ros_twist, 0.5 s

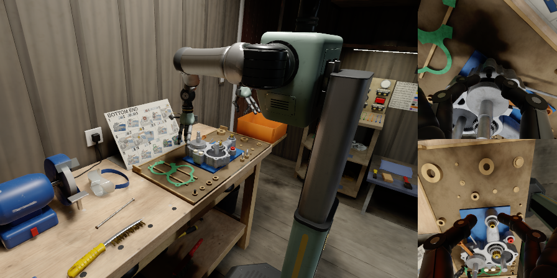R 450 -369 233, -1 0 -100, -100 0 1, 30, tips 0 -25 145, 23 102 129, 0 23 146, -23 103 129. L 573 -23 123, -5 7 -100, 54 -84 -9, 21, tips 0 20 145, 23 -102 130, 0 -18 147, -23 -102 130. Base. Camera -198 833 632, 54 -74 -40, -80 -60 4

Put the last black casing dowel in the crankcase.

right_twist: {linear: {x: 0.000, y: 0.000, z: 0.000}, angular: {x: 0.00, y: 0.00, z: 0.00}}
right_gripper: {position: 0.030}
right_thumb: {thumb_x: 0.000, thumb_y: 0.000, thumb_z: 0.000}
right_index: {index_x: 0.000, index_y: 0.000, index_z: 0.000}
right_middle: {middle_x: 0.000, middle_y: 0.000, middle_z: 0.000}
right_ring: {ring_x: 0.000, ring_y: 0.000, ring_z: 0.000}
left_twist: {linear: {x: -0.002, y: 0.002, z: 0.018}, angular: {x: 0.00, y: 0.00, z: 0.00}}
left_gripper: {position: 0.022}
left_thumb: {thumb_x: 0.000, thumb_y: 0.002, thumb_z: 0.000}
left_index: {index_x: 0.000, index_y: 0.000, index_z: 0.000}
left_middle: {middle_x: 0.000, middle_y: -0.003, middle_z: -0.001}
left_ring: {ring_x: 0.000, ring_y: 0.000, ring_z: 0.000}
cmd_vel: {linear: {x: 0.000, y: 0.000}, angular: {z: 0.000}}
